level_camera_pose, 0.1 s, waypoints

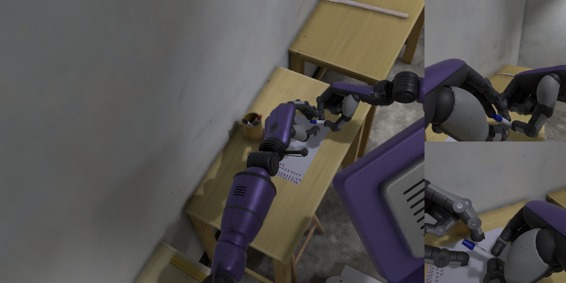R 205 1620 1048, -59 72 -36, -46 7 88, 0, tips 29 64 195, 31 97 198, 12 77 117, -18 73 104, -38 71 94. L 161 1568 1021, 66 68 33, 16 31 -94, 28, tips 26 -55 217, 41 -109 219, 11 -109 219, -17 -70 116, -37 -68 104. Camera 2432, -12 85 52, 99 14 0
R551905512441572464454507588000t500500500i500500500m500500500r500500500l500500500 L540892505566568533516531406028t500500500i500500500m500500500r500500500l500500500

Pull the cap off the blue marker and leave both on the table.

R551905512441572464454507589000t500504499i501498498l501500501 L541893506565568534516531406028i500499500m500501500
